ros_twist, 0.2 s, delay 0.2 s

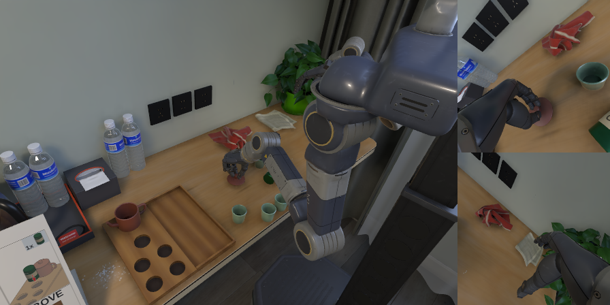R 394 -295 983, 0 0 -100, 100 0 0, 96, tips 15 -12 123, 21 106 124, 4 106 125, -13 107 122, -28 104 102. L 413 94 785, 0 0 -100, -100 0 0, 7, tips 15 -34 124, 24 -56 125, 6 -56 125, -10 -40 63, -21 -39 57. Base. Camera -76 690 1472, 53 -59 -61, -72 -69 4

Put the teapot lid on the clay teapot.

right_twist: {linear: {x: 0.000, y: 0.000, z: 0.000}, angular: {x: 0.00, y: 0.00, z: 0.00}}
right_gripper: {position: 0.096}
right_thumb: {thumb_x: 0.000, thumb_y: 0.000, thumb_z: 0.000}
right_index: {index_x: 0.000, index_y: 0.000, index_z: 0.000}
right_middle: {middle_x: 0.000, middle_y: 0.000, middle_z: 0.000}
right_ring: {ring_x: 0.000, ring_y: 0.000, ring_z: 0.000}
right_little: {little_x: 0.000, little_y: 0.000, little_z: 0.000}
left_twist: {linear: {x: 0.007, y: 0.030, z: 0.154}, angular: {x: 0.00, y: 0.00, z: 0.00}}
left_gripper: {position: 0.000}
left_thumb: {thumb_x: 0.000, thumb_y: 0.000, thumb_z: 0.000}
left_index: {index_x: 0.000, index_y: 0.000, index_z: 0.000}
left_middle: {middle_x: 0.000, middle_y: 0.000, middle_z: 0.000}
left_ring: {ring_x: 0.000, ring_y: 0.000, ring_z: -0.009}
left_little: {little_x: -0.004, little_y: 0.002, little_z: -0.005}
cmd_vel: {linear: {x: 0.000, y: 0.000}, angular: {z: 0.00}}
